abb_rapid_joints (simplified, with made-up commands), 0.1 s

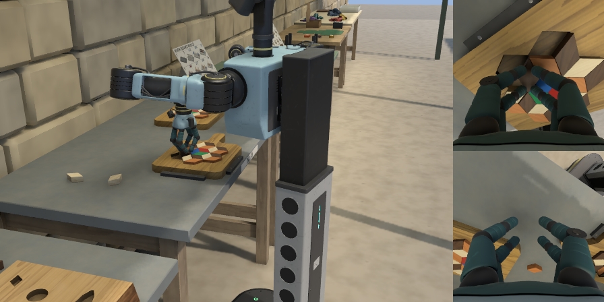R joints 67 87 -67 116 -91 91 76, 393 -389 115, 0 0 -100, -67 74 1, 31, tips 18 -24 131, 19 23 131, -19 24 131, -19 -24 131. L joints 95 23 -106 114 -92 75 -13, 358 21 54, 0 0 -100, -24 -97 0, 7, tips 19 12 130, 19 -11 130, -19 -11 130, -19 11 130. Torso joints 710. Base. Camera -699 1342 672, 52 -78 -35, -84 -55 -1
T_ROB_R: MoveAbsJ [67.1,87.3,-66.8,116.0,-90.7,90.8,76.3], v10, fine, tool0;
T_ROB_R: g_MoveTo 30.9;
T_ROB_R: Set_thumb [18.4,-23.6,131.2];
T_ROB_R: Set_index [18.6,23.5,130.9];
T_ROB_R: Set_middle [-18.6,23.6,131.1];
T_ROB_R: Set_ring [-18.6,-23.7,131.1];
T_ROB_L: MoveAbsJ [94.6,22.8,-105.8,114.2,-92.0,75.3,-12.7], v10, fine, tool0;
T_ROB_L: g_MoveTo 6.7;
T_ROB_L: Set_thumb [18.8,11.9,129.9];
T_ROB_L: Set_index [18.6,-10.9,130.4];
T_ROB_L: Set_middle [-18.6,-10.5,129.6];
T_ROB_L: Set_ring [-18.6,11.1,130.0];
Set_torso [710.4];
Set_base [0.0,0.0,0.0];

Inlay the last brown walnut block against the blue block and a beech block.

T_ROB_R: MoveAbsJ [67.1,87.4,-66.8,116.0,-90.6,90.7,76.2], v10, fine, tool0;
T_ROB_R: Set_index [18.6,23.5,130.6];
T_ROB_R: Set_middle [-18.6,23.7,131.0];
T_ROB_R: Set_ring [-18.6,-23.4,130.8];
T_ROB_L: MoveAbsJ [94.6,22.6,-105.9,114.1,-92.0,75.2,-12.7], v10, fine, tool0;
T_ROB_L: g_MoveTo 0.0;
T_ROB_L: Set_thumb [18.9,4.8,126.9];
T_ROB_L: Set_index [18.6,1.9,124.4];
T_ROB_L: Set_middle [-18.6,1.4,124.6];
T_ROB_L: Set_ring [-18.6,-2.0,123.9];
Set_base [0.3,0.0,0.0];
